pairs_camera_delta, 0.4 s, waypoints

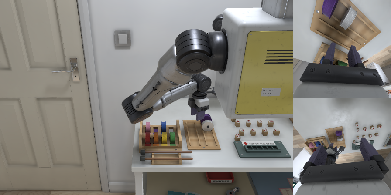R 344 -189 1350, 1 87 49, 100 -1 -1, 94. L 242 82 1313, 2 87 48, 38 44 -81, 38. Base. Camera 824, -1 -87 -49

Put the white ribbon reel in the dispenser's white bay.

R: position x=+0 y=+0 z=+0 | L: position x=+55 y=+2 z=+23 rotation rx=+0.3 ry=+15.9 rz=+9.1 | base forward=+0 left=+0 turn_left=+0.0
